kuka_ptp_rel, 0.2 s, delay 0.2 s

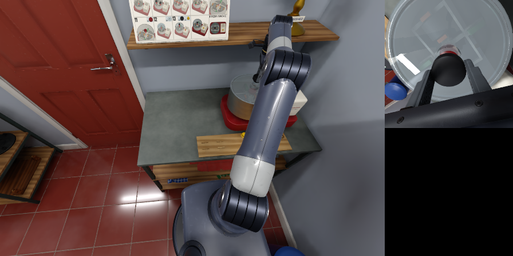R joints 25 55 32 0 93 86, 621 -262 304, -1 0 -100, 93 -36 -1, 50. Torso joints 539. Base. Camera 13 145 773, 57 -6 -82, -11 -99 0

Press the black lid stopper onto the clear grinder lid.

PTP_REL {A1 0.02, A2 0.11, A3 0.60, A4 0.00, A5 -0.71, A6 -0.02}
GRIP(39.7)
